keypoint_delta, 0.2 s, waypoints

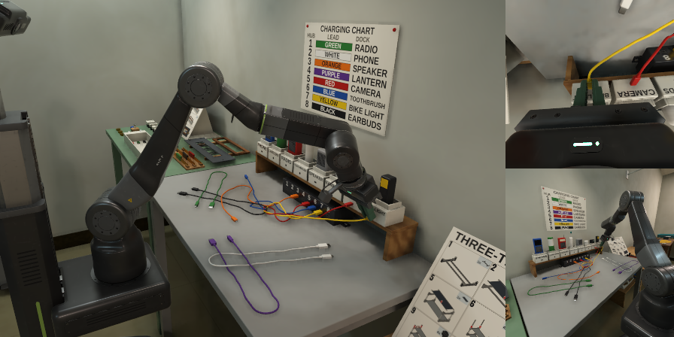R 315 488 952, 45 86 24, -47 0 88, 9. Base. Camera 610, 0 36 93, 100 -1 0

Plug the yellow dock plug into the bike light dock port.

R500499499505500492496500510 B500500500
